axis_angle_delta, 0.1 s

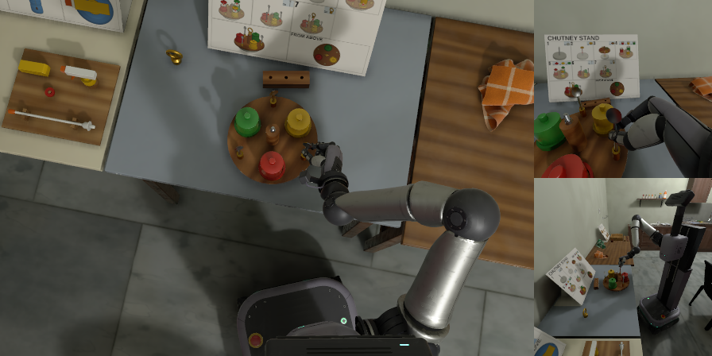R 507 -86 141, 54 50 -68, 64 -76 -5, 0, tips 13 29 105, 14 44 106, 5 37 55, -8 35 49. Base. Camera 210 71 1411, 19 -4 -98, -21 -98 0

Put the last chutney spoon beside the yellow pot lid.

position: 0.0 -0.1 -0.4; rotation: 0.44 -0.11 0.89 0.1; gripper: 0.0; thumb: 0.1 0.8 -0.3; index: 0.0 -0.4 -0.2; middle: 0.0 0.0 0.0; ring: 0.0 0.0 0.1
base: 0.0 0.0 0.0
